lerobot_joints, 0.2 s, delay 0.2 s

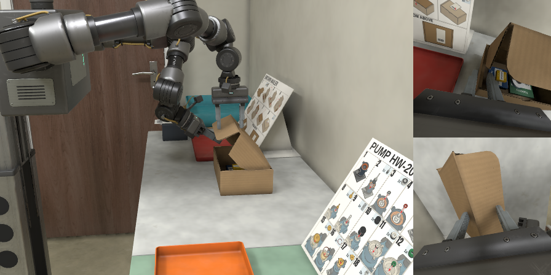R joints 103 -8 -118 64 -69 23 75, 590 -4 192, 2 -1 -100, -100 3 -2, 61. L joints 92 0 -137 112 -76 -65 40, 563 121 108, 83 0 -56, 2 -100 3, 22. Torso joints 781. Base. Camera 402 -1291 536, 8 96 -28, 100 -9 -2
{"right_j1.pos": 103.0, "right_j2.pos": -8.1, "right_j3.pos": -117.6, "right_j4.pos": 64.0, "right_j5.pos": -68.8, "right_j6.pos": 23.2, "right_j7.pos": 75.0, "right_grip.pos": 55, "left_j1.pos": 92.0, "left_j2.pos": -0.3, "left_j3.pos": -136.7, "left_j4.pos": 111.8, "left_j5.pos": -75.9, "left_j6.pos": -65.3, "left_j7.pos": 39.6, "left_grip.pos": 20, "t1.pos": 781.0, "forward.pos": 0.0, "left.pos": 0.0, "turn_left.pos": 0.0}

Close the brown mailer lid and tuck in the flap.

{"right_j1.pos": 102.2, "right_j2.pos": -5.5, "right_j3.pos": -116.5, "right_j4.pos": 72.5, "right_j5.pos": -65.8, "right_j6.pos": 11.9, "right_j7.pos": 80.8, "right_grip.pos": 53, "left_j1.pos": 96.3, "left_j2.pos": 31.8, "left_j3.pos": -130.0, "left_j4.pos": 127.5, "left_j5.pos": -40.5, "left_j6.pos": -62.6, "left_j7.pos": -9.5, "left_grip.pos": 23, "t1.pos": 781.9, "forward.pos": 0.2, "left.pos": 0.0, "turn_left.pos": 0.0}
